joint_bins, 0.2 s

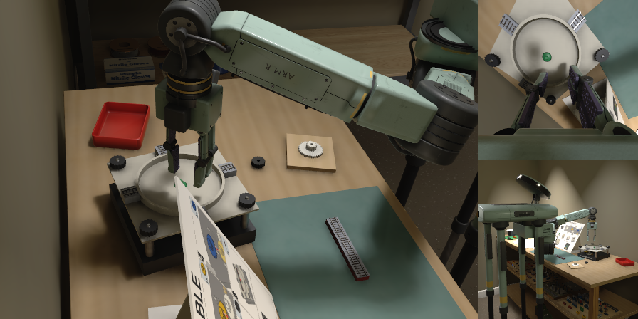R joints -58 107 77 81 73 106 100, 756 143 153, -1 -1 -100, -80 60 0, 38. Torso joints 579. Base. Camera 883 787 703, -24 -74 -63, -97 25 7

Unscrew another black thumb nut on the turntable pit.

144 127 133 85 140 133 192 81 128 128 128 128
